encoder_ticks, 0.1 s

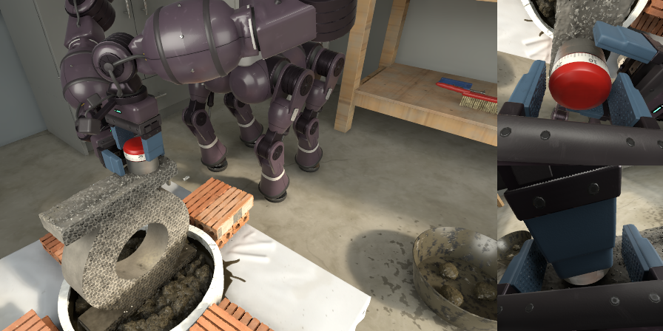R joints 101 15 -86 41 20 44 37, 731 226 372, 4 100 -1, 100 -4 0, 85. L joints 86 64 -54 98 64 -79 59, 731 236 399, 0 0 -100, 12 -99 0, 70. Torso joints 8. Camera 1028 761 748, -63 -52 -58, -64 77 0
3197,2215,1070,2510,2279,2543,2465,85,3027,2781,1430,3161,2771,1154,2723,70,8

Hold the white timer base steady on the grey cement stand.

3197,2196,1069,2480,2277,2553,2467,85,3028,2783,1433,3161,2778,1152,2720,70,8
